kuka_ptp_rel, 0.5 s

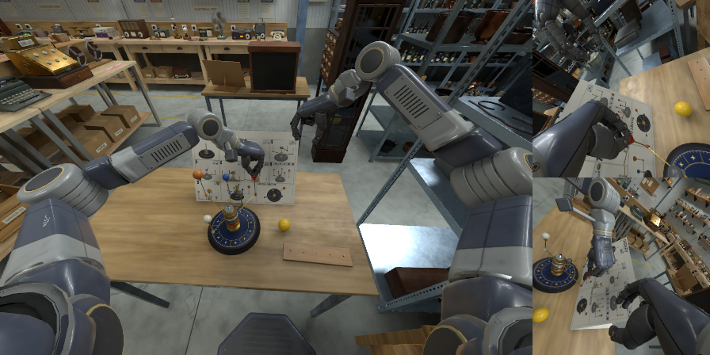R joints 31 95 -67 66 102 -80 -26, 583 -99 1172, 0 0 -100, 45 89 0, 38, tips 15 20 124, 24 73 125, 6 73 125, -10 40 66, -21 39 60. L joints 36 85 -81 83 93 -62 -16, 549 65 1049, 1 0 -100, -49 87 -1, 0, tips 16 -41 124, 24 -51 125, 6 -47 124, -10 -40 61, -21 -40 55. Torso joints 620. Base. Camera 113 3 1482, 69 3 -72, 4 -100 0

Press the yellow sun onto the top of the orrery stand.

R: PTP_REL {A1 0.22, A2 0.03, A3 0.07, A4 0.42, A5 0.01, A6 0.01, A7 0.22}
L: PTP_REL {A1 -3.41, A2 2.41, A3 -2.66, A4 8.77, A5 -5.85, A6 2.46, A7 15.42}
L: GRIP(60.0)
L: SET_thumb({thumb_x -0.5, thumb_y 28.9, thumb_z 0.9})
L: SET_index({index_x -1.3, index_y -28.4, index_z -1.1})
L: SET_middle({middle_x -0.9, middle_y -29.3, middle_z -0.1})
L: SET_ring({ring_x 0.1, ring_y -0.5, ring_z 3.0})
L: SET_little({little_x -0.4, little_y 0.0, little_z 2.2})
